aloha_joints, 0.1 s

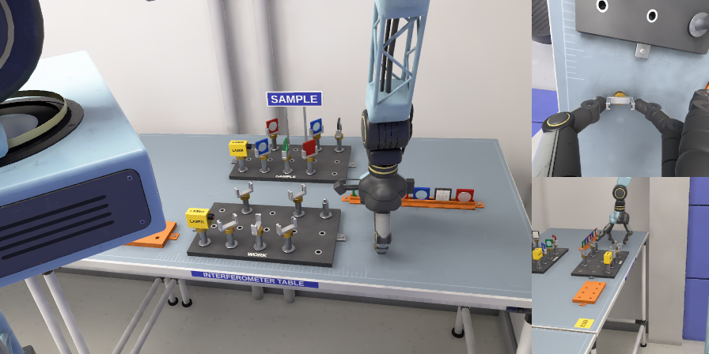R joints -7 79 16 89 -53 17 5, 678 231 41, 3 4 -100, 55 84 5, 45, tips 0 -35 176, 30 120 161, 0 33 178, -30 125 157. Torso joints 923. Base. Camera 131 -454 737, 33 79 -52, 90 -43 -10
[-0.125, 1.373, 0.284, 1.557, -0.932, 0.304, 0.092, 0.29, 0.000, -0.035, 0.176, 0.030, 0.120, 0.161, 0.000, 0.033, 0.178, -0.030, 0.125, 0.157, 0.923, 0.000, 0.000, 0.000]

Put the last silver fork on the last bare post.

[-0.126, 1.372, 0.284, 1.558, -0.932, 0.304, 0.092, 0.18, 0.000, -0.022, 0.172, 0.030, 0.116, 0.164, 0.000, 0.013, 0.172, -0.030, 0.117, 0.164, 0.923, 0.000, 0.000, 0.000]
